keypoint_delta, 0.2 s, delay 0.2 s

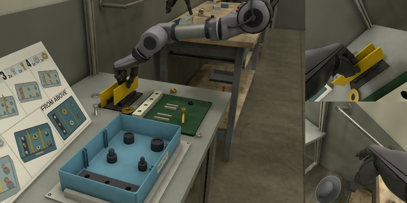R 130 271 1565, 0 100 0, -92 0 39, 96, tips 15 -12 123, 26 105 124, 5 106 125, -16 106 122, -40 102 103. L -94 449 1072, -7 100 4, 88 8 -46, 0, tips 15 -41 124, 21 -54 126, 5 -53 124, -12 -41 57, -27 -38 53. Base. Camera 513, 0 44 90, 100 0 0

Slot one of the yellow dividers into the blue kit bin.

R500500500 L502439440501499501497499489t506464480i498522489m500516490r500498498l500499498 B500500500
